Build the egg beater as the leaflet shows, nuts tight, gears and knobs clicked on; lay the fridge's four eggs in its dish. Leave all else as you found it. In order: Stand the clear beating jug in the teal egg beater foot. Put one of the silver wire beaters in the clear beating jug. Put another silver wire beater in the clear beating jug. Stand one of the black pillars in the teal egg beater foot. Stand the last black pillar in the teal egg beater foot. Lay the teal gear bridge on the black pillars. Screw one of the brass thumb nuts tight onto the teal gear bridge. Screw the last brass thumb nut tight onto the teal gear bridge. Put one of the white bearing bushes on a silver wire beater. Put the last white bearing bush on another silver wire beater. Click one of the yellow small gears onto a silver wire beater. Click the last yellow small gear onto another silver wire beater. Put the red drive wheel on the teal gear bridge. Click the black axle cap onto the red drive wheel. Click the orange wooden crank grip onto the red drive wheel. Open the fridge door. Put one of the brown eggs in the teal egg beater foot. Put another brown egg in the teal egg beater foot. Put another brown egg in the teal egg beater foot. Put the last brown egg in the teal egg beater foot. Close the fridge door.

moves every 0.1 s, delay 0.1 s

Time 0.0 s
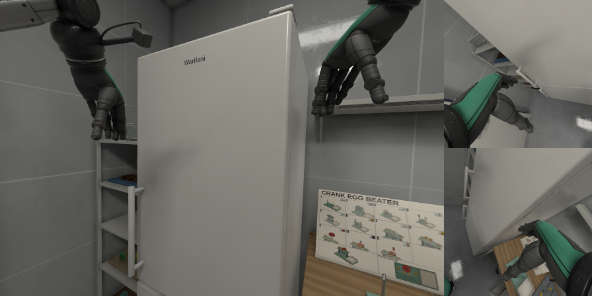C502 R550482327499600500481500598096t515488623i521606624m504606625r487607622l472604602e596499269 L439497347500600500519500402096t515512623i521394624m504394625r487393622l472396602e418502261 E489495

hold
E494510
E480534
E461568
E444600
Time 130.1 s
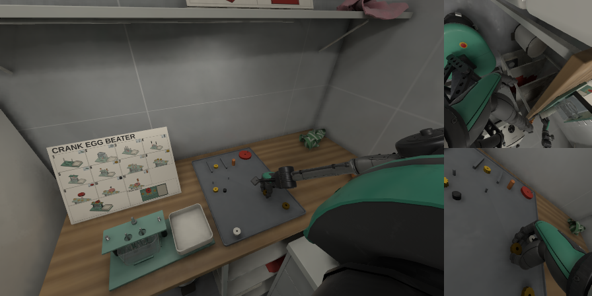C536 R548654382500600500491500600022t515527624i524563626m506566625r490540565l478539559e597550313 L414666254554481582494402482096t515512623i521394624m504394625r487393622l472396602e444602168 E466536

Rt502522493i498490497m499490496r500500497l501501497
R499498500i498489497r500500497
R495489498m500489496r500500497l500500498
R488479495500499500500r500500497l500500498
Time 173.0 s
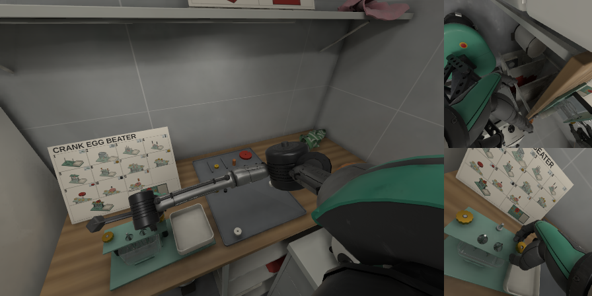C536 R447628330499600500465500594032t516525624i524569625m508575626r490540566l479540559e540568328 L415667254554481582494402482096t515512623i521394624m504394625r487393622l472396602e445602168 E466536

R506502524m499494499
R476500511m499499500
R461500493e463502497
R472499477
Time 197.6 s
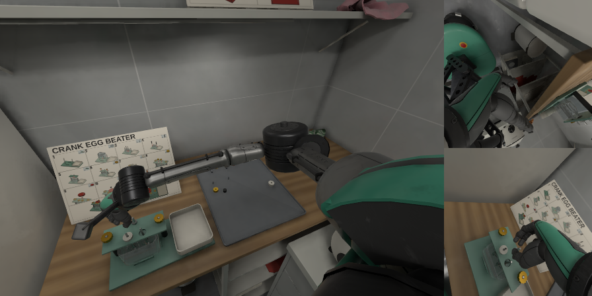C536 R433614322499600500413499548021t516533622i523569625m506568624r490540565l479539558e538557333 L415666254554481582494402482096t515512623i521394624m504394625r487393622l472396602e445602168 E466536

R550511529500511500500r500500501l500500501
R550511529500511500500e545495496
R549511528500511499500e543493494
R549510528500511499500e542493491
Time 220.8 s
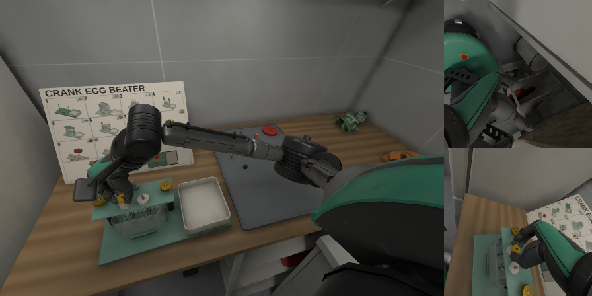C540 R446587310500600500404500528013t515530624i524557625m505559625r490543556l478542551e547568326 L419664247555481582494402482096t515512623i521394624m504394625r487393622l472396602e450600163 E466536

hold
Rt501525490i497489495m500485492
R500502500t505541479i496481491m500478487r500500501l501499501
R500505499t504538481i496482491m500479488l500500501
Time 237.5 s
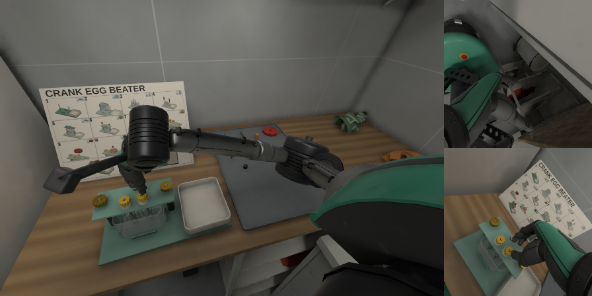C539 R457582316498600501433498574035t515524626i525574628m506575627r491540562l479539557e550567326 L419664247555481582494402482096t515512623i521394624m504394625r487393622l472396602e451600163 E466536

R539507541500513500500l500500501
R539509541500513500500r500500502e545488494
R538509541500513500500m500501500r500500502
R538509541500513500500
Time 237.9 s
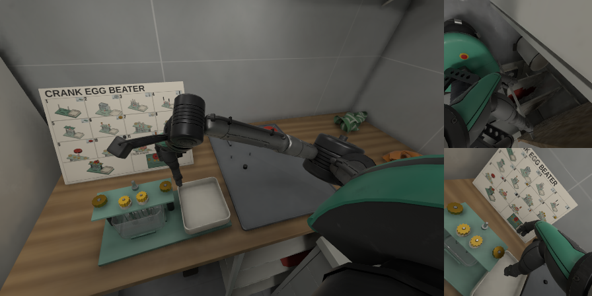C540 R473584333499600501447499585087t515496624i524598625m506598625r491540564l479539559e567564324 L419664247555481582494402482096t515512623i521394624m504394625r487393622l472396602e450600163 E466536

R538509541500513499500
R539509541500513499500
R539509541500512500500
R538510541500512500500
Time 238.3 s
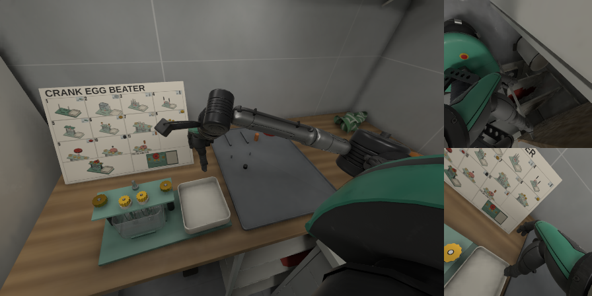C540 R487587348499600500462499593088t515496624i524599625m506598625r491540566l479539559e582558320 L419664247555481582494402482096t515512623i521394624m504394625r487393622l472396602e450600163 E466536

R538509541500513500500
R538509541501513499500
R538509540501513499500
R538509540500513500500
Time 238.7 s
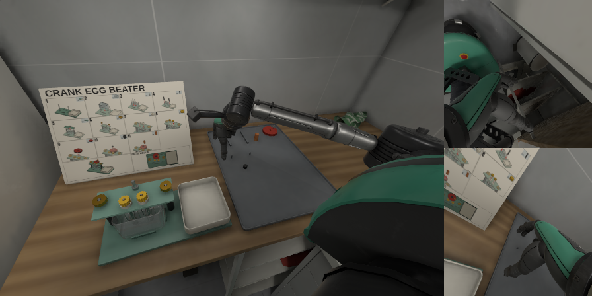C540 R505592367499600500482500598088t515496624i524599625m506598625r491540566l479539559e591553315 L419664247555481582494402482096t515512623i521394624m504394625r487393622l472396602e450600163 E466536

R538510541500513500500e508490496
R538509541500512500500
R538509541501512499500
R539510541500513499500
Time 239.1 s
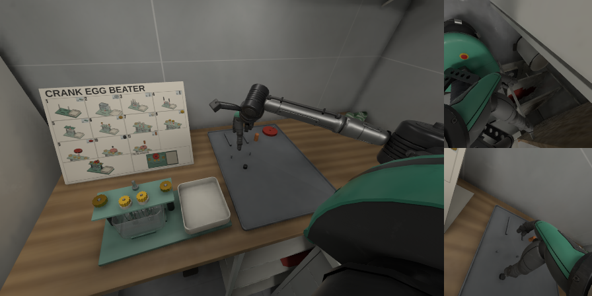C539 R520596385499600500500500600088t515496624i524599625m506598625r491540566l479539559e594549314 L419664247555481582494402482096t515512623i521394624m504394625r487393622l472396602e450600163 E466536

R538510541500513500500
R538509541501513500500
R538509541501513499500
R537508541501512499500
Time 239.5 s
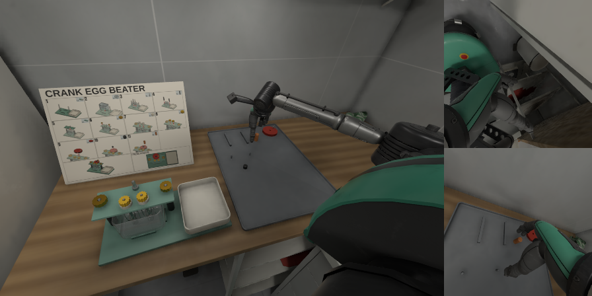C540 R534600400499600499516501599088t515496624i524599625m506598625r491540566l479539559e592551315 L419664247555481582494402482096t515512623i521394624m504394625r487393622l472396602e450600163 E466536

R537509541501512500500
R537509540501513500500
R536509539500512499500
R530507533500510499500
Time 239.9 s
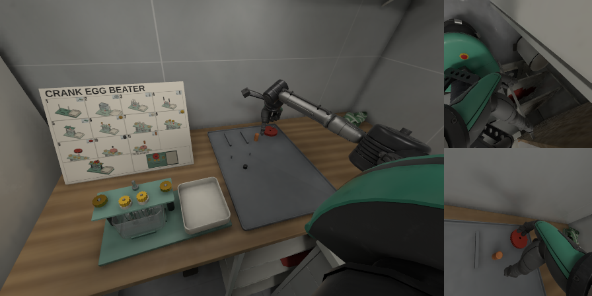C540 R553604419499600500536501593088t515496624i524599625m506598625r491540566l479539559e584556319 L419664247555481582494402482096t515512623i521394624m504394625r487393622l472396602e450600163 E466536

R523506526501508499500
R513503516501505499500
R505500507
hold
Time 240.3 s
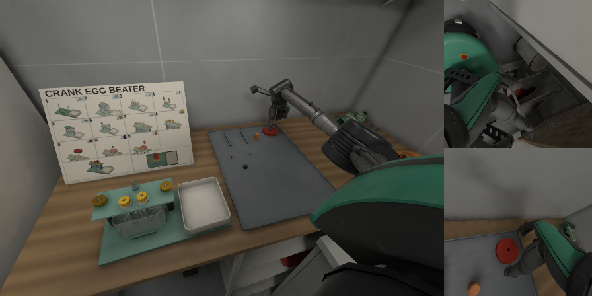C540 R563607429500600499546501589088t515496624i524599625m506598625r491540566l479539559e572556325 L419664247555481582494402482096t515512623i521394624m504394625r487393622l472396602e450600163 E466536

R499500500501500500500
hold
R499500500
hold
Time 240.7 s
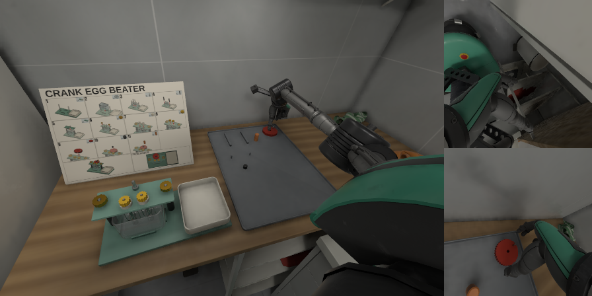C540 R563607431500600500547500588088t515496624i524599625m506598625r491540566l479539559e572557325 L419664247555481582494402482096t515512623i521394624m504394625r487393622l472396602e450600163 E466536

hold
R497509498
R495518496
R496524496
R498522498t500504500i500496500m500497500
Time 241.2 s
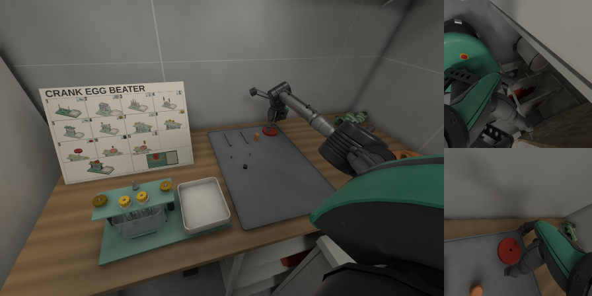C539 R562610430500600500547500588088t515496624i524599625m506598625r491540566l479539559e572558325 L419664247555481582494402482096t515512623i521394624m504394625r487393622l472396602e450600164 E466536

R499515499t500506500i500494500m500495500
R500506500t500506500i500494500m500495500
R500502500t500506500i500494500m500495500
R500502500t500506500i500494500m500495500
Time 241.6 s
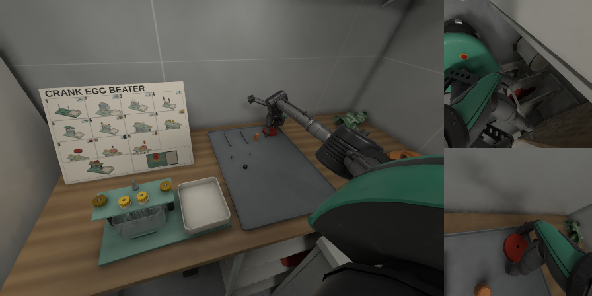C540 R561617429500600500547500588077t515501624i523593625m506594625r491540566l479539559e571560324 L419664247555481582494402482096t515512623i521394624m504394625r487393622l472396602e450600163 E466536

Rt500506500i500494500m500495500
R500502500t500505500i500494500m500495500
Rt500505500i500494500m500495500
Rt499500500i500499500m500495500
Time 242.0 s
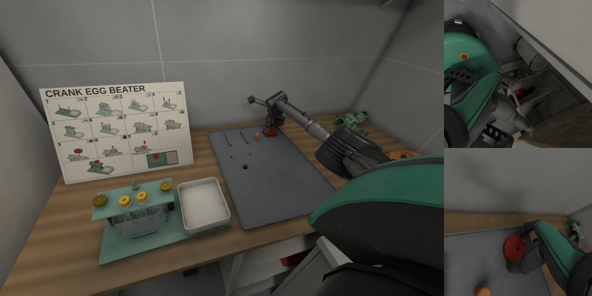C539 R561617430500600500547500588065t515507624i524586625m506588625r491540566l479539559e571560325 L419664247555481582494402482096t515512623i521394624m504394625r487393622l472396602e450600164 E466536

Rm500495500
Rt500503500i500498500m500499500
R500500499t501511500i500495500m500497500r499500498l500500499
R500490499500499500500t501518499i500492500m500494500r500500497l500500497
R498477499500497500500t501519499i499490500m500492500r500500497l501500497e511490499
R491467493500492500500t501519499i499489500m500490499r500500497
